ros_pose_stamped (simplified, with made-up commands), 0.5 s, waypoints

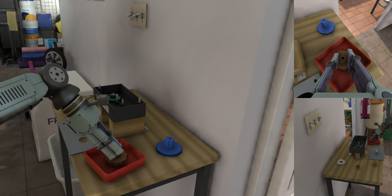R 586 -356 832, 46 -45 -77, -70 -71 0, 23. Camera 263 -825 1214, 63 67 -38, 74 -67 3
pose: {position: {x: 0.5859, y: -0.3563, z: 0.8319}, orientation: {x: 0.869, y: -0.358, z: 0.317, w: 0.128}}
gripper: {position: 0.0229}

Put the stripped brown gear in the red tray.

pose: {position: {x: 0.5863, y: -0.3560, z: 0.8213}, orientation: {x: 0.869, y: -0.358, z: 0.317, w: 0.127}}
gripper: {position: 0.0173}
